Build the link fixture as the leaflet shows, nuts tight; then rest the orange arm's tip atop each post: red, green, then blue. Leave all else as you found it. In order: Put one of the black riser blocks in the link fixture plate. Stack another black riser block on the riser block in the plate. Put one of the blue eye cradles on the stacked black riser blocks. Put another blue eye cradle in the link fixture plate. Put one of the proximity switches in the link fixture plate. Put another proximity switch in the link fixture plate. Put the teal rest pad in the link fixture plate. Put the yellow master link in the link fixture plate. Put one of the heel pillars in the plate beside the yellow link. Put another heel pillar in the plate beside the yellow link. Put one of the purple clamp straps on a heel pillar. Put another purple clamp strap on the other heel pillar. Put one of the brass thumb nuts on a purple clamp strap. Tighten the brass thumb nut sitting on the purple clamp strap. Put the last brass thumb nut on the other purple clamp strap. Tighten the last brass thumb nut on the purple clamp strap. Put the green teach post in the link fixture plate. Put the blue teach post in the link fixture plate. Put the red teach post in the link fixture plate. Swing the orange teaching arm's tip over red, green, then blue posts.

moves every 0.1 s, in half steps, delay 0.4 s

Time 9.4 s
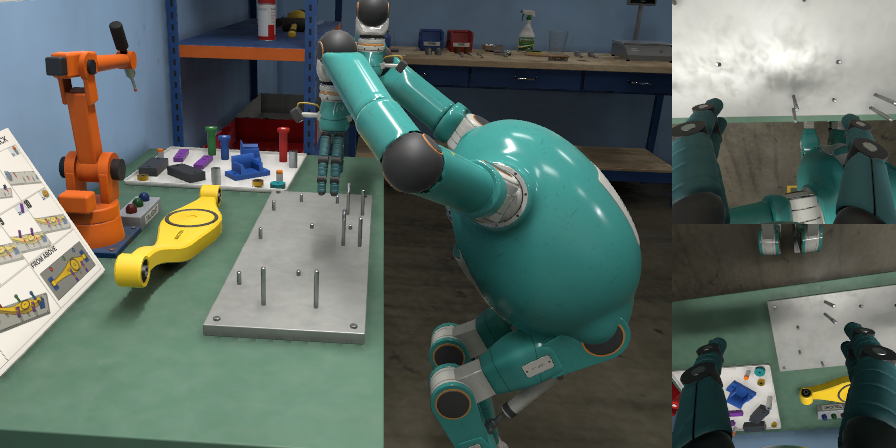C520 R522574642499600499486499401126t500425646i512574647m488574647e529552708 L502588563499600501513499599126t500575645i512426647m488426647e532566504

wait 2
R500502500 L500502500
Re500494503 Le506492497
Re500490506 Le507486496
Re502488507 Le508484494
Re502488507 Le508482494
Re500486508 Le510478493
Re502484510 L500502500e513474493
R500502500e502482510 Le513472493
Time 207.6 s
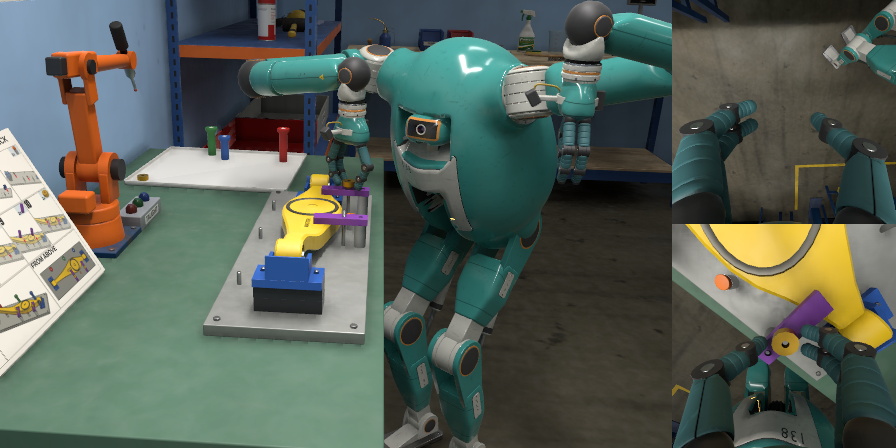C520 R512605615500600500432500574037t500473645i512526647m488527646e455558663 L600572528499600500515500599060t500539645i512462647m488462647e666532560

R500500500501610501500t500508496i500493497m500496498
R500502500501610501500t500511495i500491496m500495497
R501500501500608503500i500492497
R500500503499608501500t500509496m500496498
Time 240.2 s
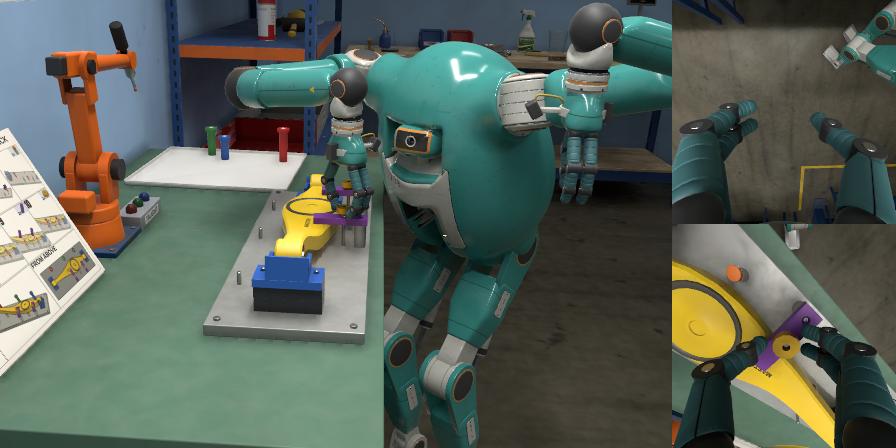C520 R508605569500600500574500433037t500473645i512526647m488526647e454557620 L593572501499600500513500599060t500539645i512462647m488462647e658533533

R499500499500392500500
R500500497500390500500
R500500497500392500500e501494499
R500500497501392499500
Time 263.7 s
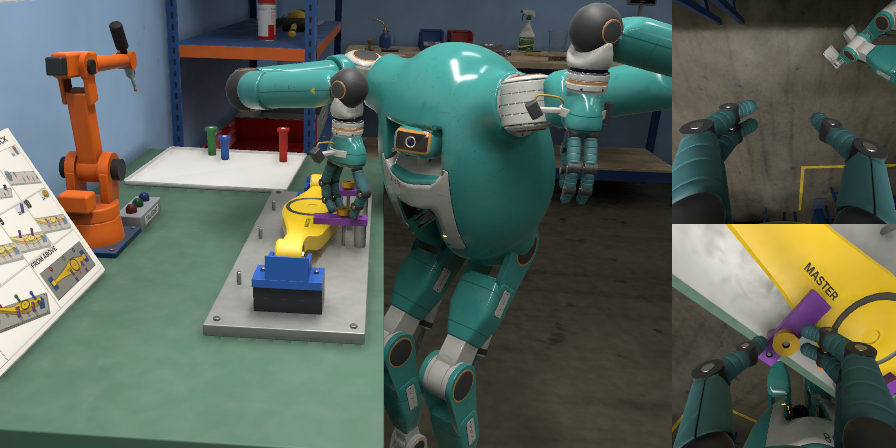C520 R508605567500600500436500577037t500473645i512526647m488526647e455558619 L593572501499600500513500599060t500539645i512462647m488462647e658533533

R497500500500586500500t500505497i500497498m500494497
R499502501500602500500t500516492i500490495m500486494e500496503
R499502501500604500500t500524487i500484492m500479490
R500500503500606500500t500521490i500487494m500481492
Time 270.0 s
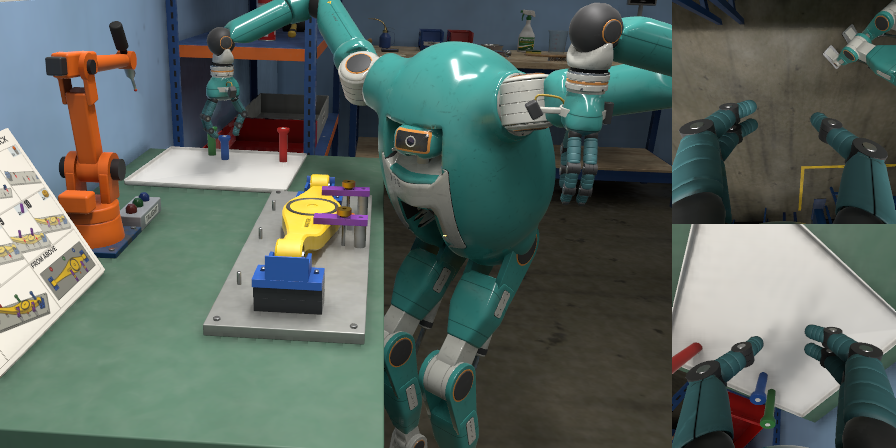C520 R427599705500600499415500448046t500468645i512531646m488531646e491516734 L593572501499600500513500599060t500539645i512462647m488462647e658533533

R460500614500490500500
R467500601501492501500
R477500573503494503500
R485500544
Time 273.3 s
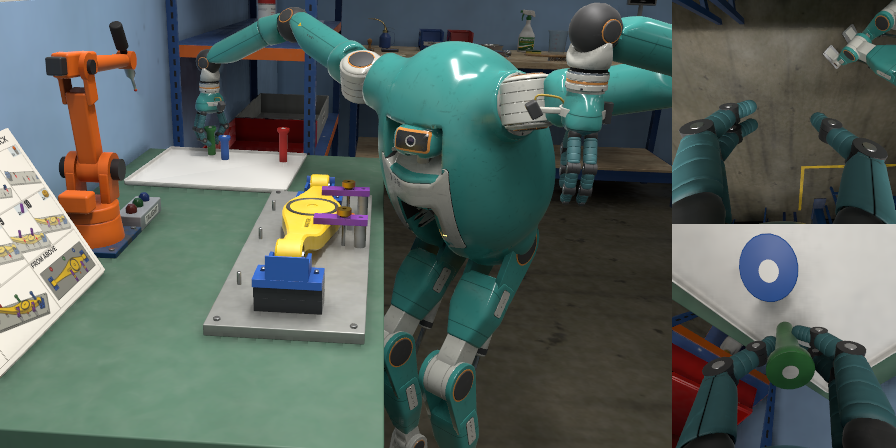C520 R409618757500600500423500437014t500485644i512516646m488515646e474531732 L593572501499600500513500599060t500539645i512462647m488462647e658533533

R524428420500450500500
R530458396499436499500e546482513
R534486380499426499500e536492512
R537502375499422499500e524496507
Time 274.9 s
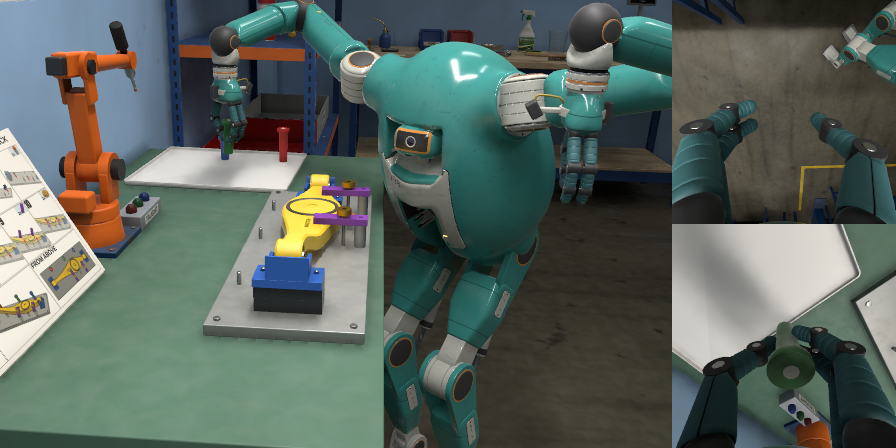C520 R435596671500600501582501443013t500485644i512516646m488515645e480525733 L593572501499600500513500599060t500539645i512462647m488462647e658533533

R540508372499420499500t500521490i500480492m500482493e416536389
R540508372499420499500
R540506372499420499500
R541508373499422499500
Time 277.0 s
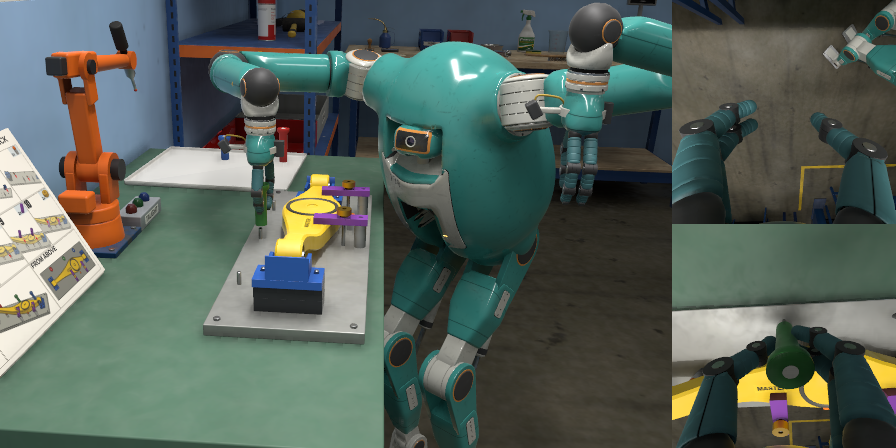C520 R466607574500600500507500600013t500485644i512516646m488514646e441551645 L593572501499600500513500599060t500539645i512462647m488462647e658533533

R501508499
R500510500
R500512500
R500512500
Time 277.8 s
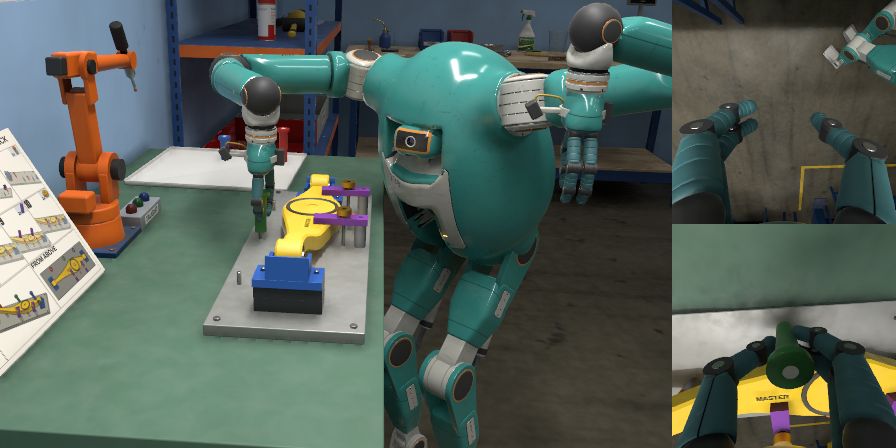C520 R466611573498600505507495600013t500485644i512516646m488514646e443553641 L593572501499600500513500599060t500539645i512462647m488462647e658533533

R500510500
R500510500
R500510500
R500508500
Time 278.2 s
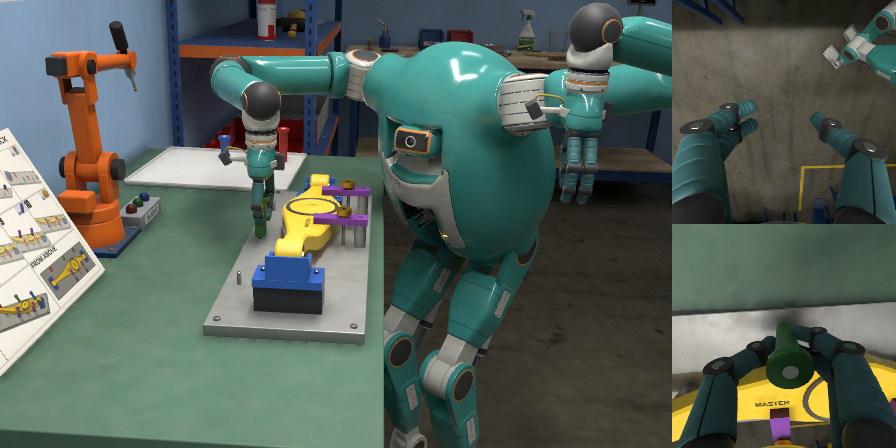C520 R466613573498600505507495600013t500485644i512516646m488514646e443554641 L593572501499600500513500599060t500539645i512462647m488462647e658533533

hold
R500500500
hold
hold
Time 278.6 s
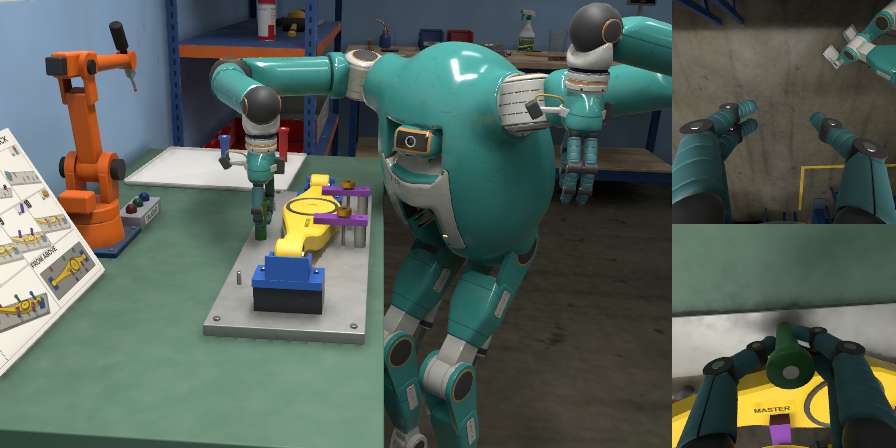C520 R466615573498600505507495600013t500485644i512516646m488514646e443555641 L593572501499600500513500599060t500539645i512462647m488462647e658533533

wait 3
R500500500t500513495i500487495m500489496
R500498500t500502499i500498499m500498499
Rt500499500i500501500m500501500
R500496500t500498500i500503500m500503500
R500480500t500497500i500503500m500503500
R499458499t500494500i500506500m500507500
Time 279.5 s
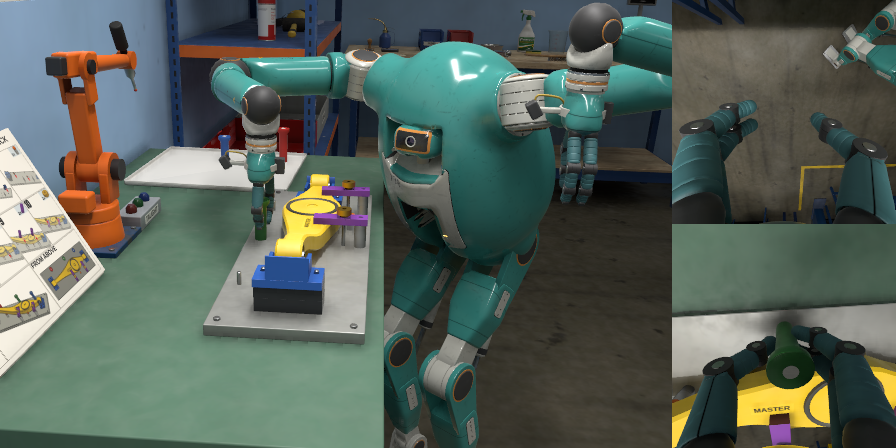C520 R466615573498600505507495600013t500485644i512516646m488514646e443555641 L593572501499600500513500599060t500539645i512462647m488462647e658533533

R499422499t500486500i500513500m500514500
R500396503i500511500
R493396521500506500500t500492500
R487416546500514500500e492452543
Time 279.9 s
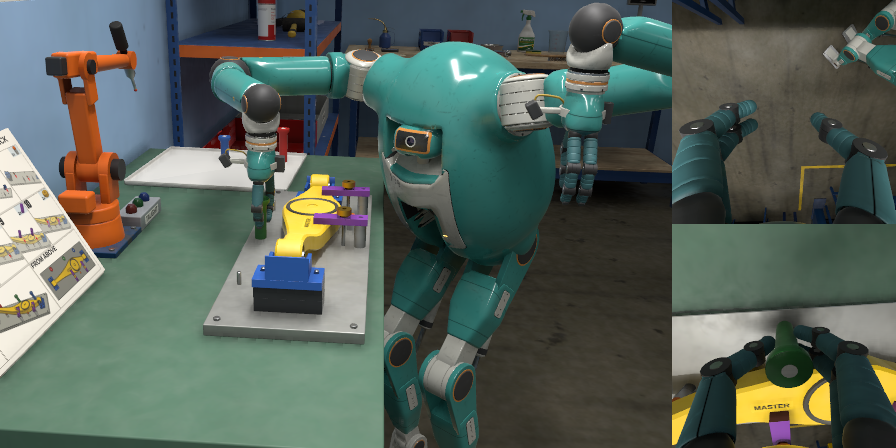C520 R466613573498600505507495600020t500482645i512519646m488517646e443554641 L593572501499600500513500599060t500539645i512462647m488462647e658533533

R475450578500524500500t500499501e483468578
R465480608500534500500e478484615
R460500625500538497500e484492635
R460504628499540499500
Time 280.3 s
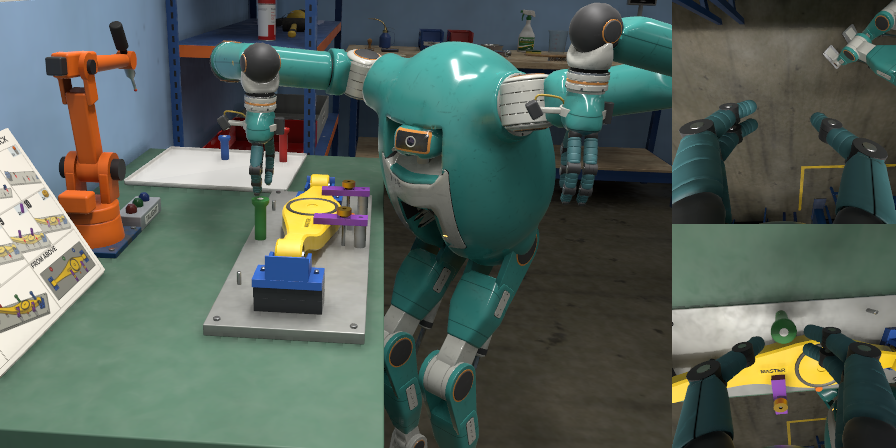C520 R465593575498600505509496600044t500469645i512530646m488530646e443545643 L593572501499600500513500599060t500539645i512462647m488462647e658533533

R463506628500540500500
R463506628501540499500
R460506631501540499500
R459506630500540500500
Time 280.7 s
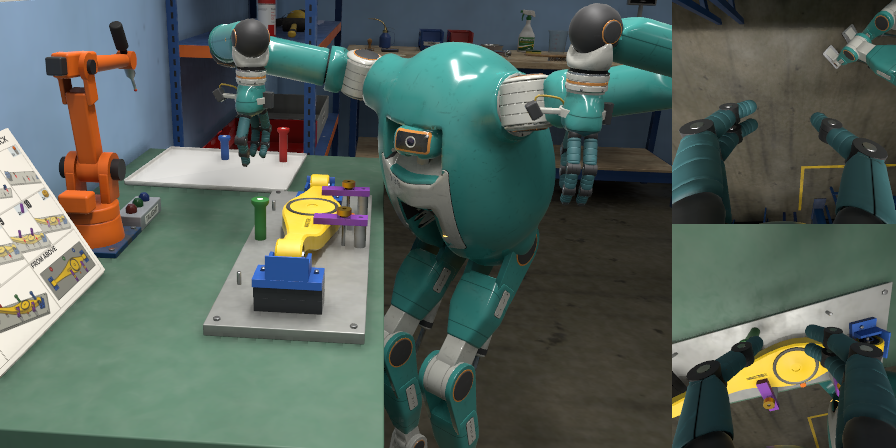C520 R459586597499600504532497595046t500468646i512531646m488531646e439540666 L593572501499600501513500599060t500539645i512462647m488462647e658533533

R460506631500540500500
R462506629500540500500
R462506627500538500500
R460506628501540501500e596466579
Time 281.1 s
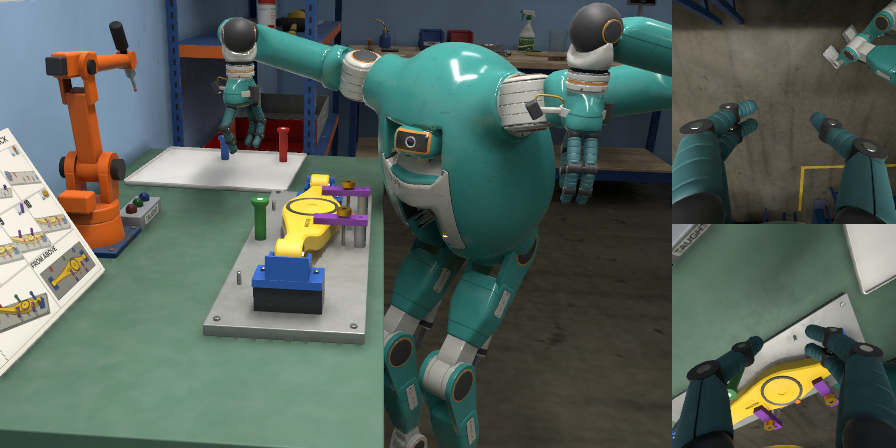C520 R450588625501600503559497581046t500468646i512531646m488531646e445537698 L593572501499600501513500599060t500539645i512462647m488462647e658533533

R460506631501540501500e590474562
R460506628500540500500e583480549
R462508629500540500500e574484538
R462506627500538503500
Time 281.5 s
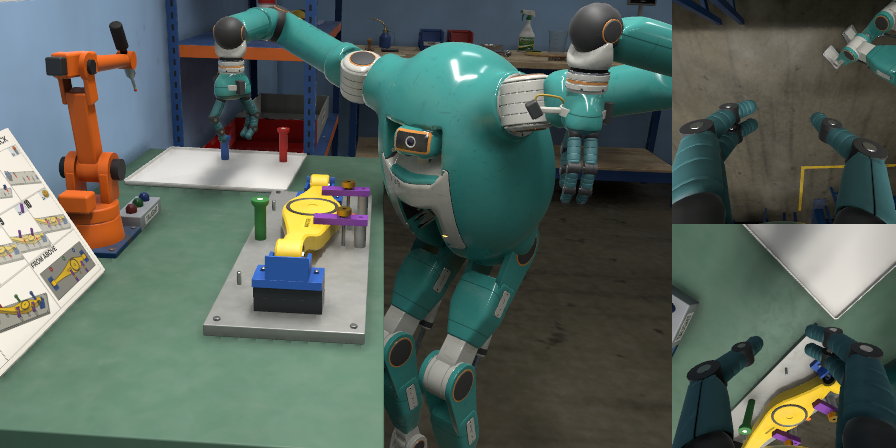C520 R441589654501600502580498559046t500468646i512531646m488531646e465529724 L593572501499600501513500599060t500539645i512462647m488462647e658533533

R462506629500540503500
R464506629501540501500
R466506631501540501500
R473506629501538501500
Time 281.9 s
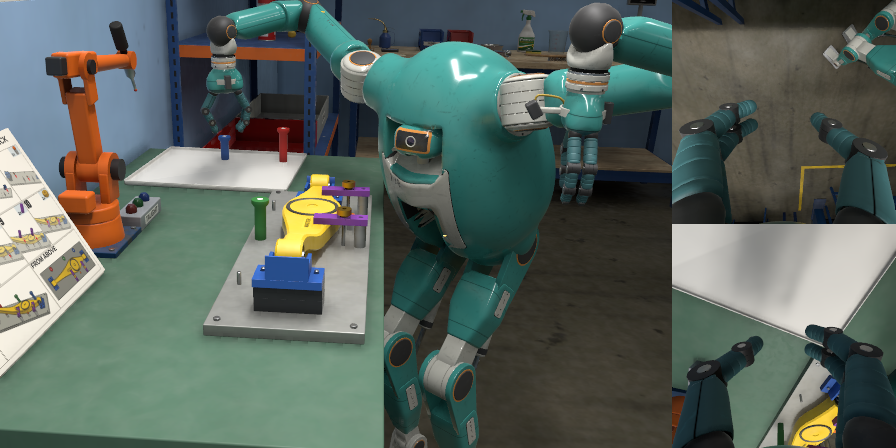C520 R433591683502600501595498532046t500468646i512531646m488531646e484525735 L593572501499600500513500599060t500539645i512462647m488462647e658533533

R479508632501540501500e514506508
R487510629501540501500
R491524608501532501500
R493540582501524501500
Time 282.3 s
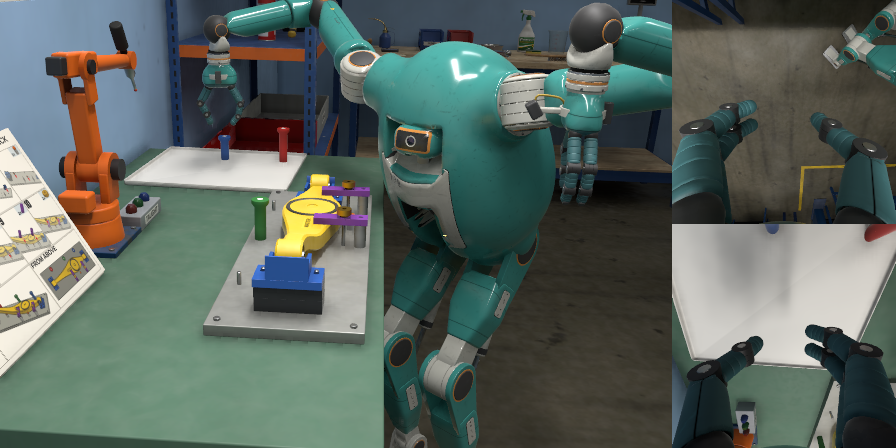C520 R425592712501600500600499502046t500468646i512531646m488531646e493522738 L593572501499600500513500599060t500539645i512462647m488462647e658533533

R497544547501514501500
R498536517
R500520503
R500506500
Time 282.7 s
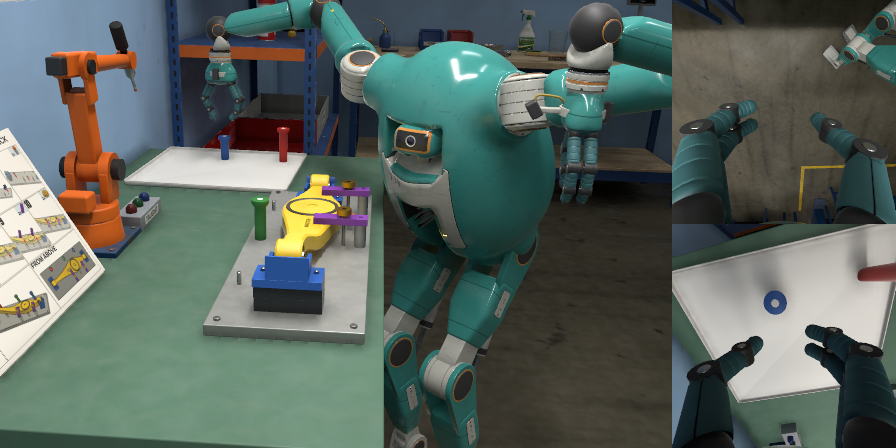C520 R422595739501600499596499474046t500468646i512531646m488531646e495524739 L593572501499600500513500599060t500539645i512462647m488462647e658533533

hold
hold
hold
R499522499500502500500
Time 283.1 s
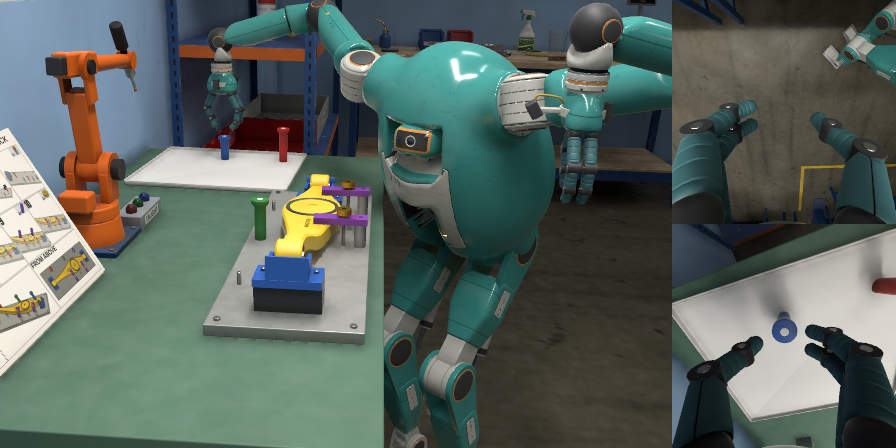C520 R421603746500600499595499468046t500468646i512531646m488531646e493526740 L593572501499600500513500599060t500539645i512462647m488462647e658533533

R497544497
R497556497
R499558499501500501500
R500552500
R500540500
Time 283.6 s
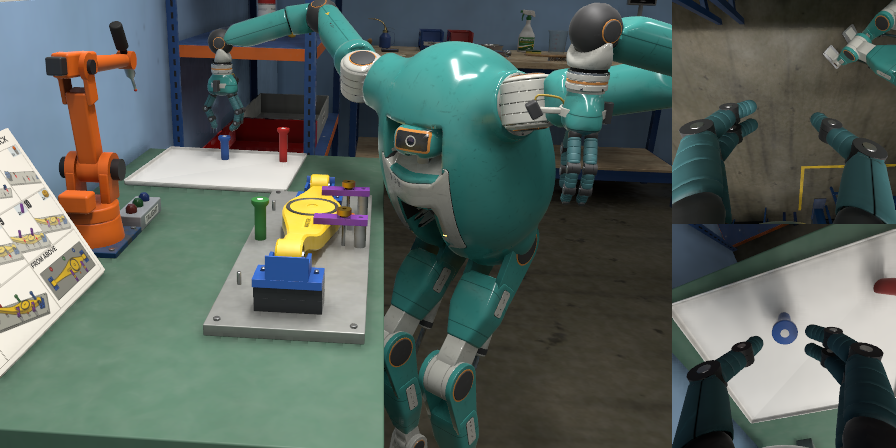C520 R421605746500600500594500467046t500468646i512531646m488531646e492526740 L593572501499600500513500599060t500539645i512462647m488462647e658533533

R500524500
R500510500
hold
hold
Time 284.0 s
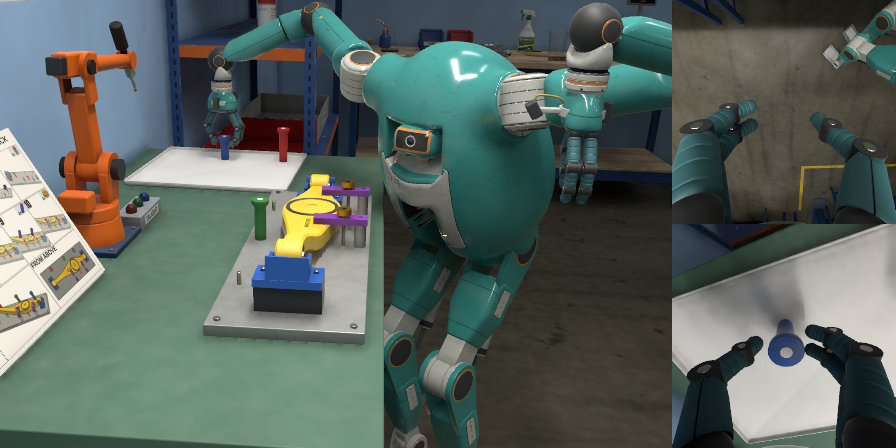C520 R420617745500600500594500467046t500468646i512531646m488531646e489528739 L593572501499600500513500599060t500539645i512462647m488462647e658533533

hold
Rt500509500i500492501m500492501
R500502500t500512500i500489501m500489501
Rt500512500i500488500m500488500
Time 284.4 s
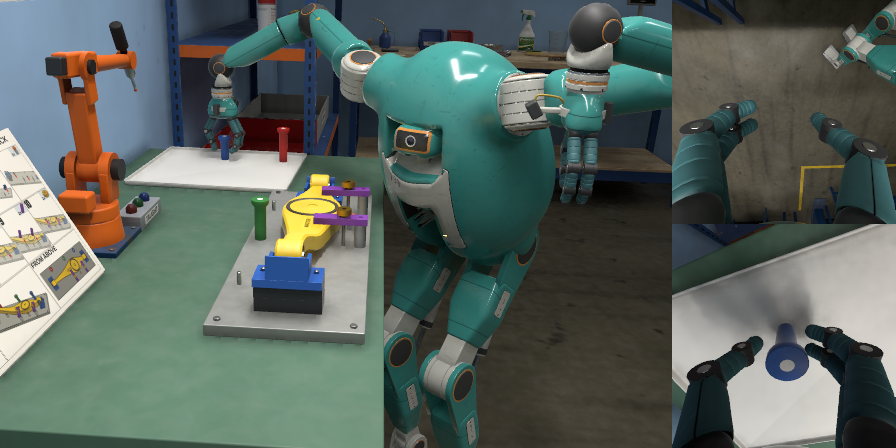C520 R420620745500600500594500467046t500468646i512531646m488531646e488529739 L593572501499600500513500599060t500539645i512462647m488462647e658533533

R500502500t500513500i500487500m500487500
Rt500503499i500497499m500497499
Rt500511496i500491497m500491497
Rt500519491i500485494m500485494
Rt500525487i500480492m500480492
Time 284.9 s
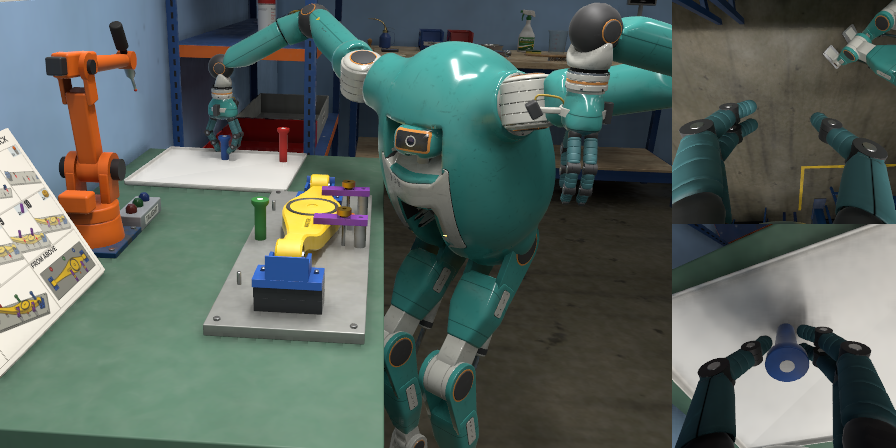C520 R420621745500600500594500467024t500480646i512521647m488521647e487529739 L593572501499600500513500599060t500539645i512462647m488462647e658533533

R501498499t500523488
R501490490500498500500t500523488i500481492m500481492
R502480474500496500500
R506476439500490500500
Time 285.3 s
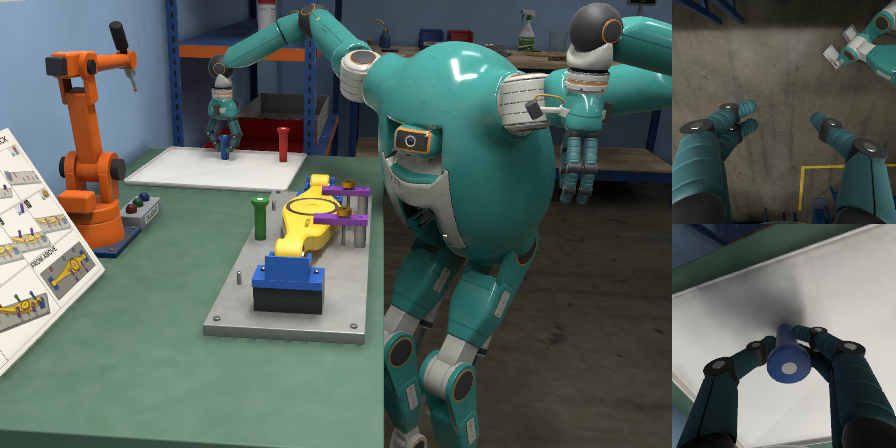C520 R420621745500600500594500467014t500485645i512516646m488516646e487529739 L593572501499600500513500599060t500539645i512462647m488462647e658533533

R511478405500484500500
R513482382500480500500
R517488372499480499500e494496494
R527490371499478499500e489502495
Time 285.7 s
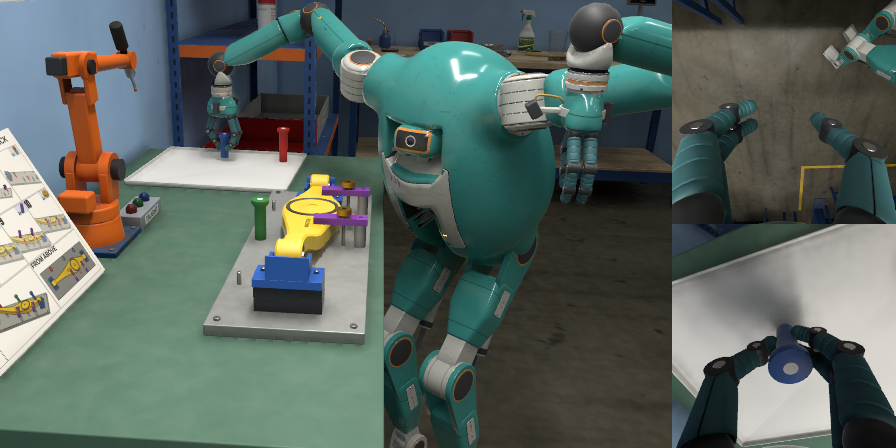C520 R421618741500600500595500469013t500485644i512515646m488516646e489528739 L593572501499600500513500599060t500539645i512462647m488462647e658533533

R534490369500478500500e484500493
R543490375500478500500e480500492
R553490376499478499500e474504489
R557490380499478499500e467508485
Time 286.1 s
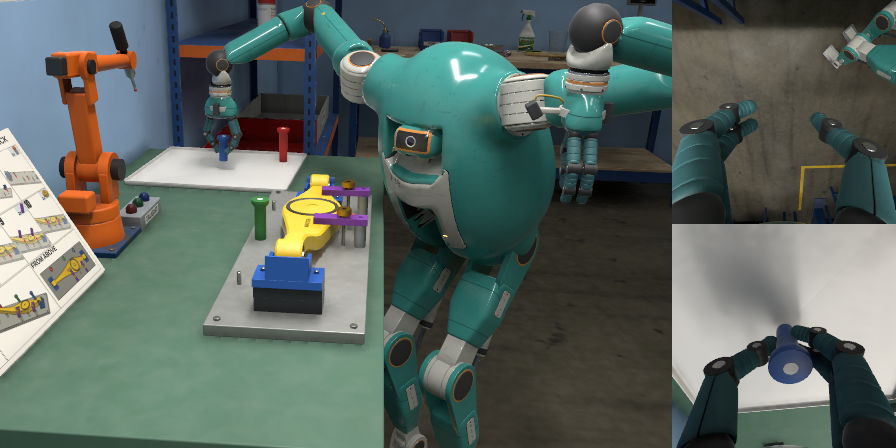C520 R424615714500600500599500484013t500485644i512515646m488516646e489526738 L593572501499600500513500599060t500539645i512462647m488462647e658533533

R558490381499478499500e454510478
R558490379499478499500e440516470
R558490379499478499500
R557490380499478499500
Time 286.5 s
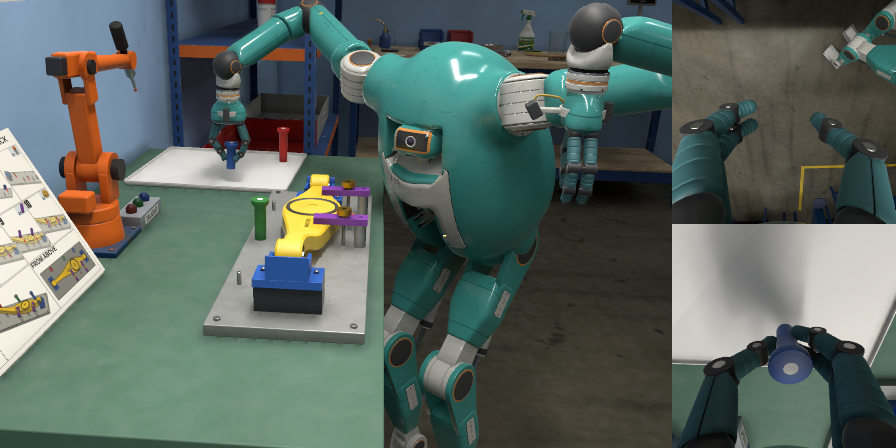C520 R435612686499600501600501501013t500485644i512515646m488516646e485526736 L593572501499600500513500599060t500539645i512462647m488462647e658533533

R558488379499476499500
R558490379499478499500
R557492380500478500500
R556494384500478500500e420528376
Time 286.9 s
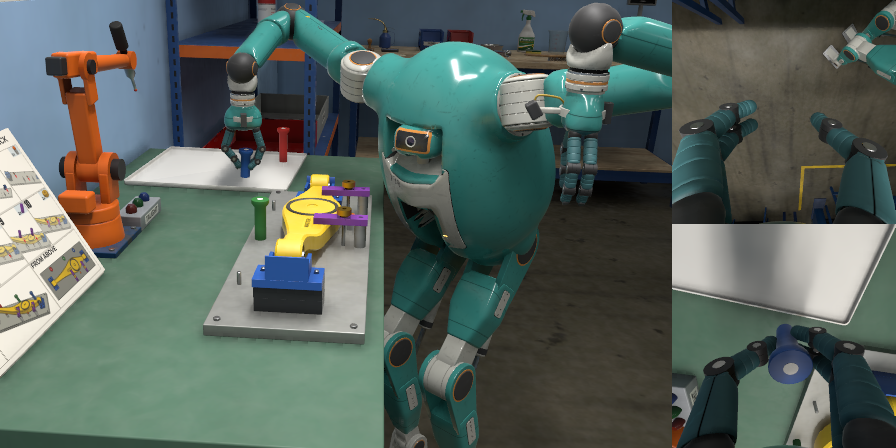C520 R448610660499600501598500518013t500485644i512515646m488516646e472529729 L593572501499600500513500599060t500539645i512462647m488462647e658533533

R550496396499482499500e441522377
R537500424499486499500e464516407
R523504456499492499500
R510502481500496500500
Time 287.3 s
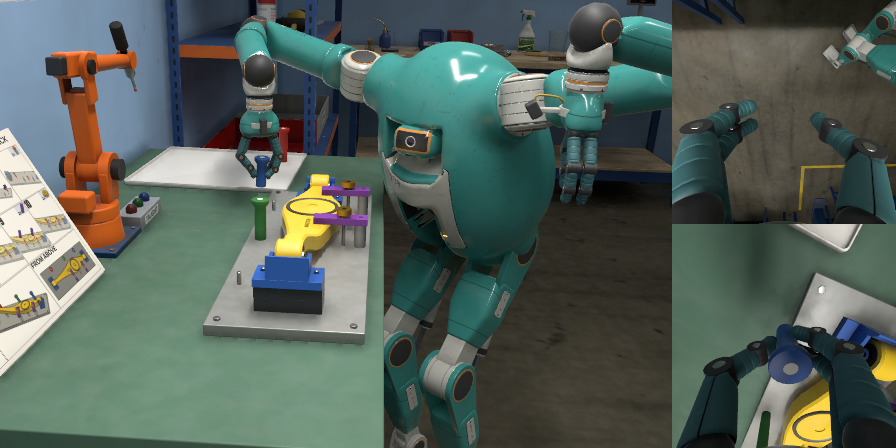C520 R462607630499600500593500537013t500485644i512515646m488516646e447538702 L593572501499600500513500599060t500539645i512462647m488462647e658533533

hold
R500502500
hold
hold
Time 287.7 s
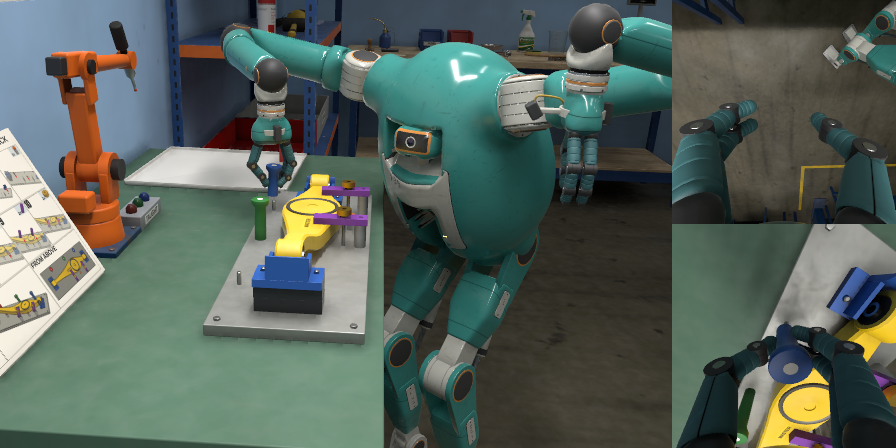C520 R468608618500600500590500543013t500485644i512515646m488516646e442540688 L593572501499600500513500599060t500539645i512462647m488462647e658533533

hold
R500502500499500499500t500522489m500480491
R500506500500500497500
R499508501501500496500
R500508503500500494500
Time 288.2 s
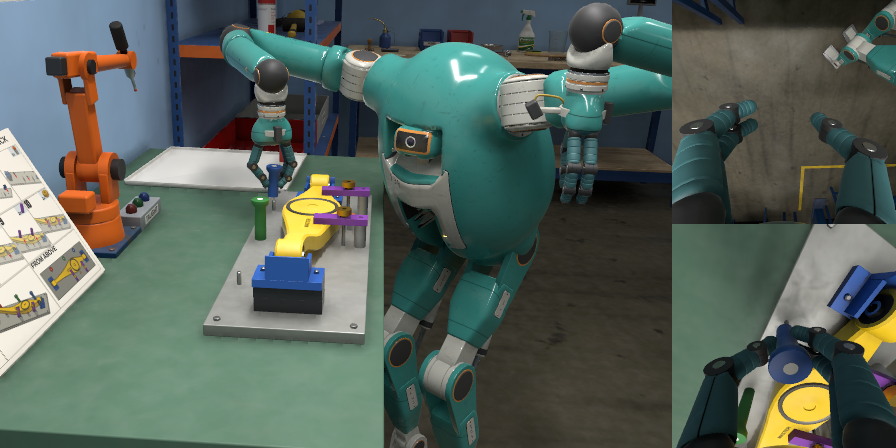C520 R468608618500600500590500543013t500485644i512515646m488516646e441541687 L593572501499600500513500599060t500539645i512462647m488462647e658533533

R500508503500500494500
R500510503501500496500
R500510500501500496500
R500510500
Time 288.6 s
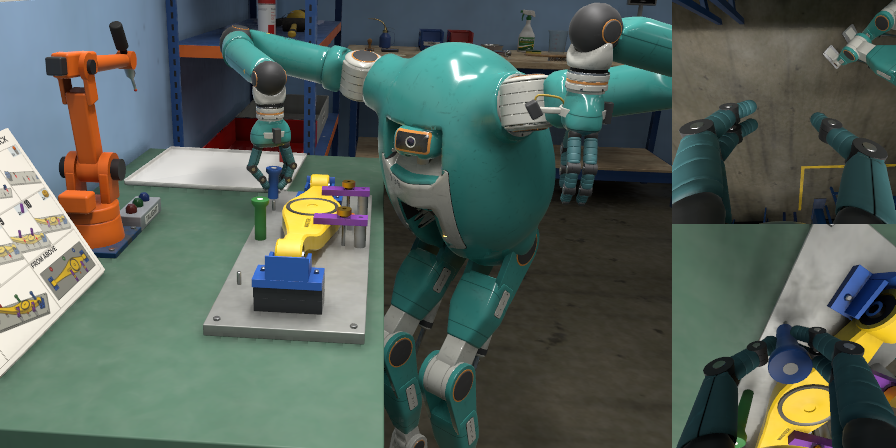C520 R468609618502600501590498543013t500485644i512515646m488516646e441541688 L593572501499600500513500599060t500539645i512462647m488462647e658533533

R500510500
R500510500
R500510500
R500510500
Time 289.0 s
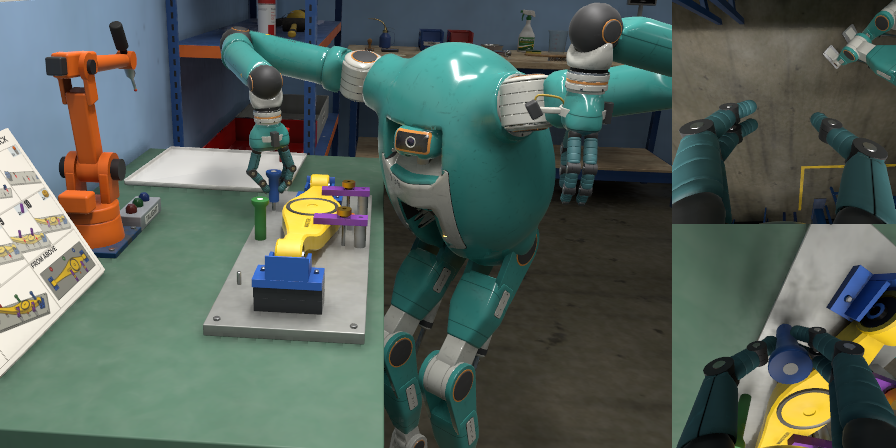C520 R468611619506600501590494543013t500485644i512515646m488516646e441542688 L593572501499600500513500599060t500539645i512462647m488462647e658533533

R500510500
R500510500
R500510500
R500510500
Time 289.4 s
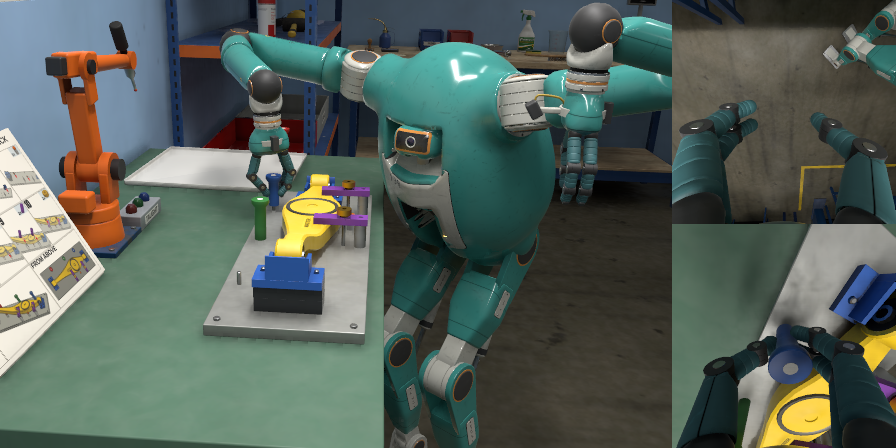C520 R468614619506600501590494543013t500485644i512515646m488516646e441543688 L593572501499600500513500599060t500539645i512462647m488462647e658533533

R500510500
R500510500
R500508500
R500500500
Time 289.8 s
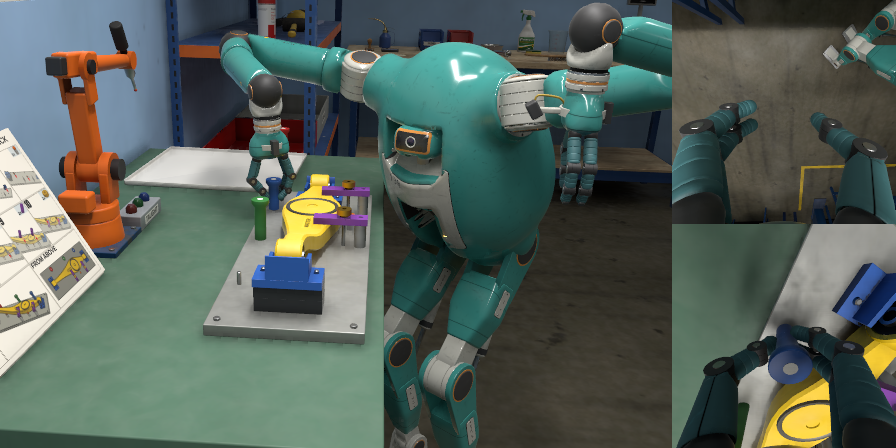C520 R468616619506600501590495543013t500485644i512515646m488516646e441544688 L593572501499600500513500599060t500539645i512462647m488462647e658533533

hold
hold
hold
hold
R500500500
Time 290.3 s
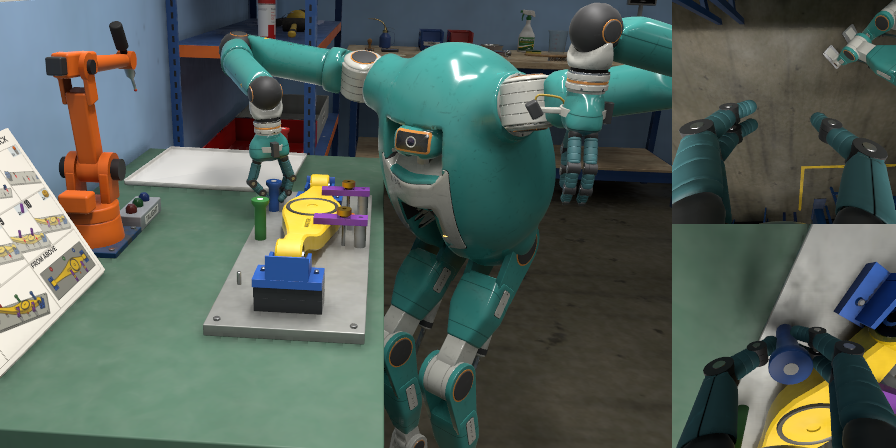C520 R468617619506600501590495543013t500485644i512515646m488516646e441545688 L593572501499600500513500599060t500539645i512462647m488462647e658533533

Rt500512495i500489496m500488496
Rt500501500i500499500m500499500
R500498500t500499500i500501500m500501500
Rt500498500i500503500m500503500
R500492500t500497500i500503500m500503500
R500478500t500493500i500507500m500507500
R500454500t500486500i500513500m500513500
R499424499i500511500m500510500
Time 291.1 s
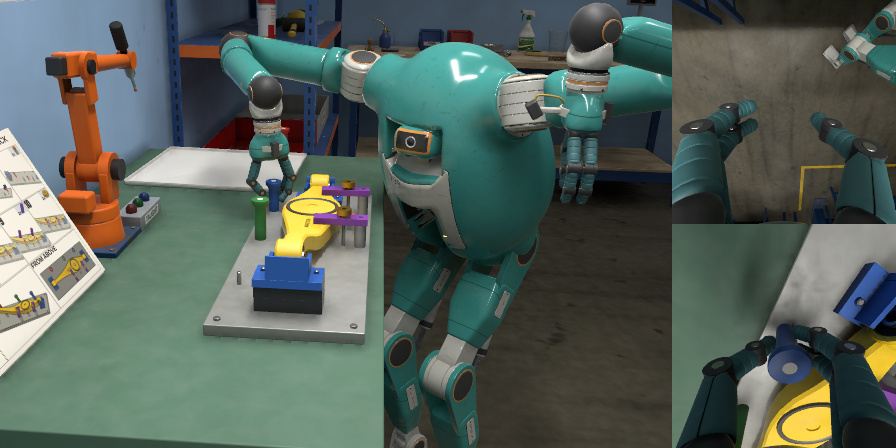C520 R468617619506600501590495543017t500483645i512517646m488518646e441545688 L593572501499600500513500599060t500539645i512462647m488462647e658533533

R494408506500502500500
R488412521500506500500
R480436544500510500500m500501500
R467478569500514500500t500500501
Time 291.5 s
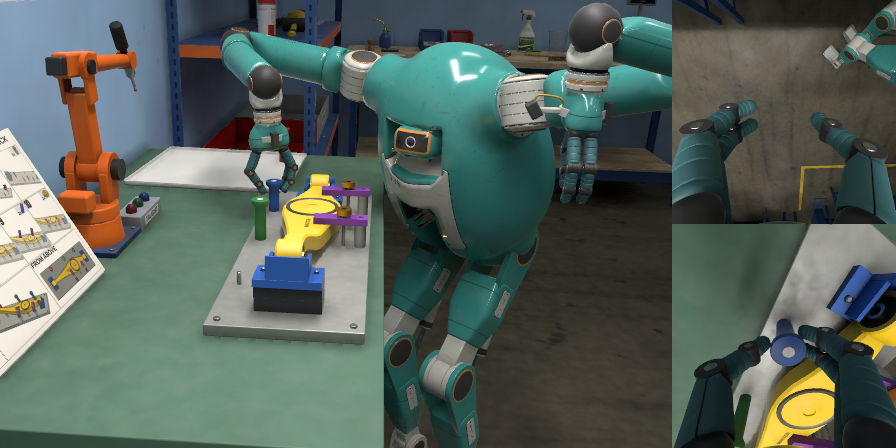C520 R468609619506600501590495543036t500473645i512526646m488527646e441543689 L593572501499600500513500599060t500539645i512462647m488462647e658533533

R459520586501518501500
R455552593501520501500
R461568584500520500500
R467572569500516500500
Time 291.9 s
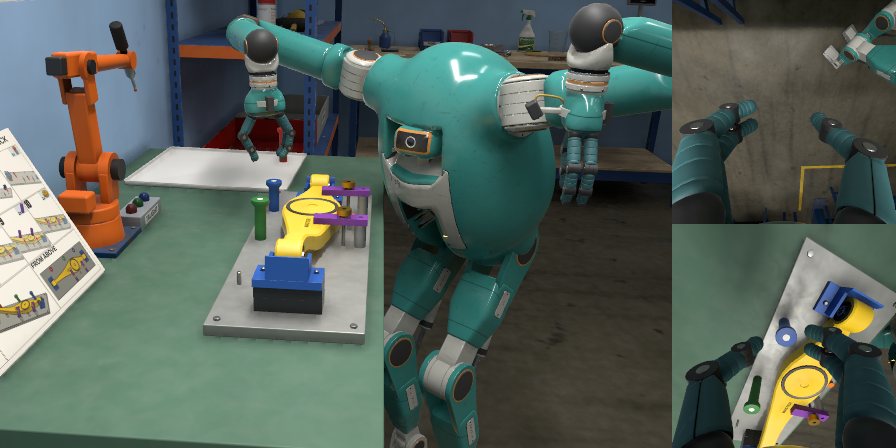C520 R464593626505600500592495538045t500468645i512530646m488530646e445535697 L593572501499600501513500599060t500539645i512462647m488462647e658533533

R477564550501510501500
R488546527501506501500
R496528510
hold
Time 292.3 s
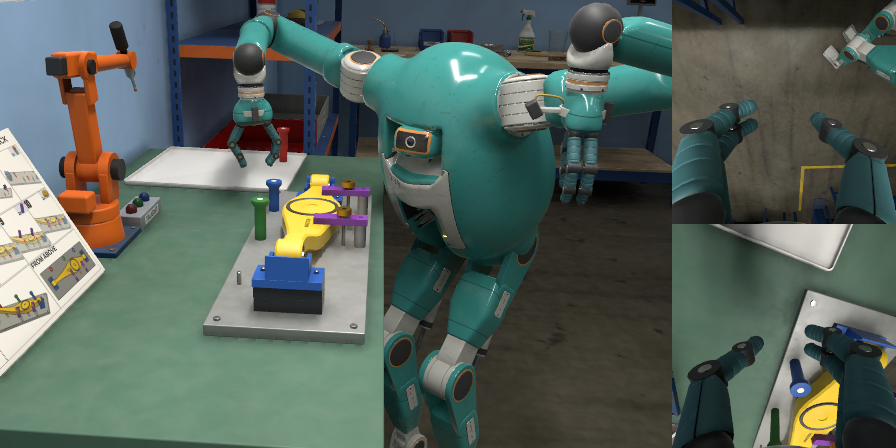C520 R455604645505600499597495524045t500468646i512531646m488531646e457533717 L593572501499600500513500599060t500539645i512462647m488462647e658533533

R500502500
hold
hold
B501501498
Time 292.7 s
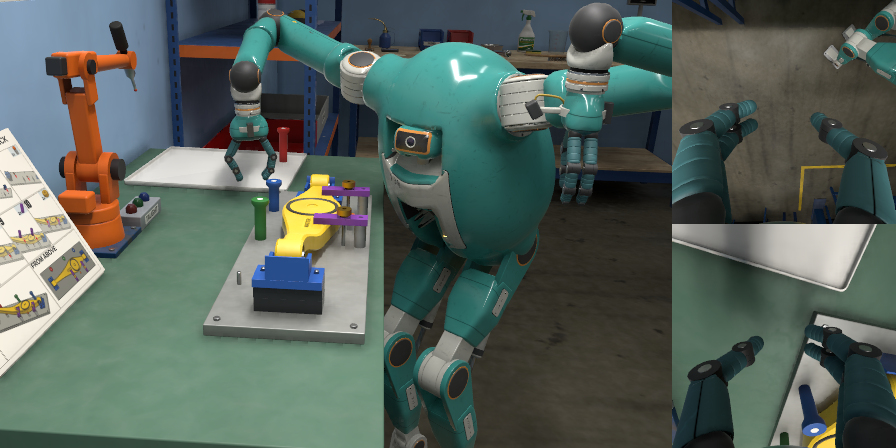C520 R453614650505600500598495520045t500468646i512531646m488531646e461533721 L593572501499600500513500599060t500539645i512462647m488462647e658533533

B505506492
B512512483
B519519474
B524524466
B528528460
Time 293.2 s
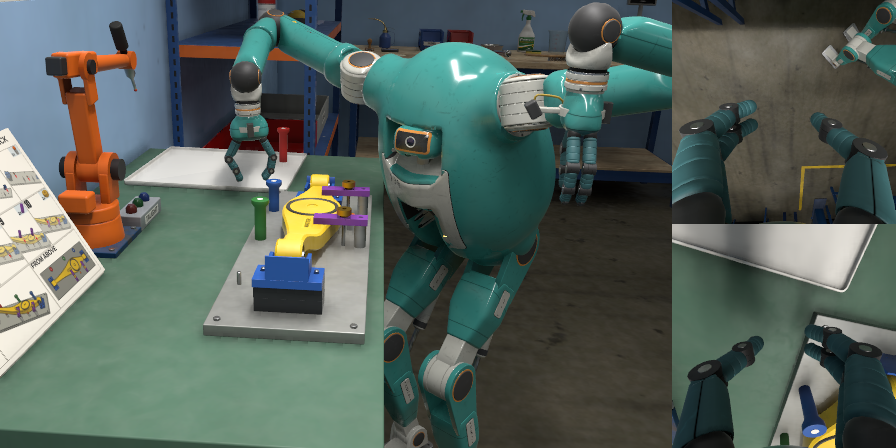C520 R453614650505600500598496520045t500468646i512531646m488531646e461533721 L592572501499600500514500599060t500539645i512462647m488462647e658533533

B531530457
B533532454
B532532454
B531531455
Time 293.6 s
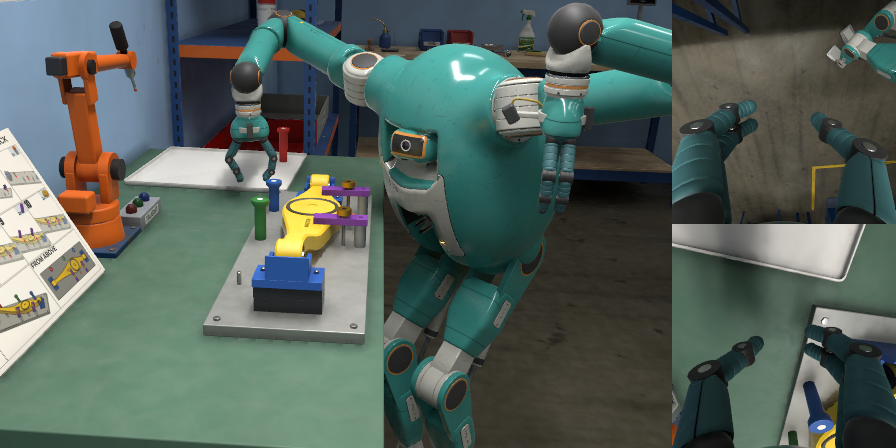C520 R453614648504600499599496511045t500468646i512531646m488531646e467533718 L579572487499600500523500597060t500539645i512462647m488462647e649533516

B529528459
B525524465
B519519472
B513514480
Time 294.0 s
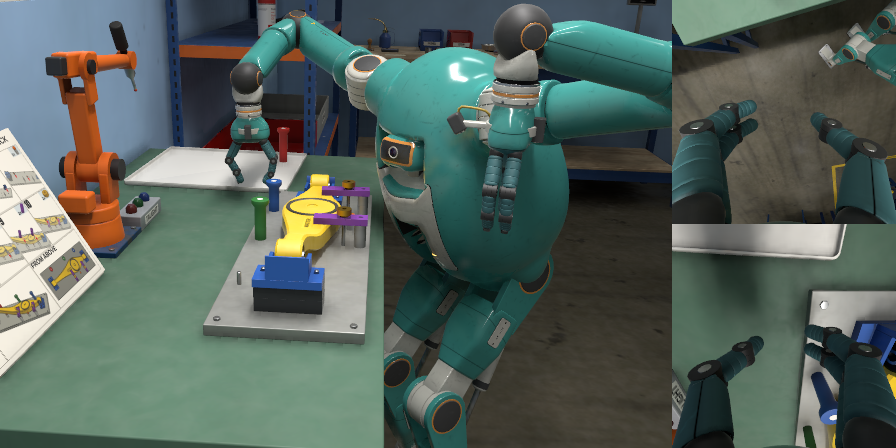C520 R454614644504600499600496497045t500468646i512531646m488531646e477533713 L556572467499600501536500593060t500539645i512462647m488462647e629533487

B507507489
hold
hold
hold
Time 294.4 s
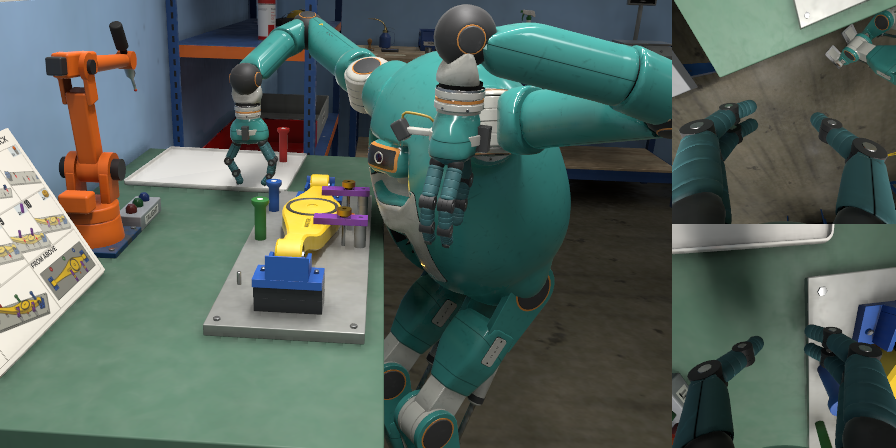C520 R453614642504600498599496487045t500468646i512531646m488531646e484533707 L537573455499600501545499589060t500539645i512462647m488462647e611533466

hold
hold
hold
hold
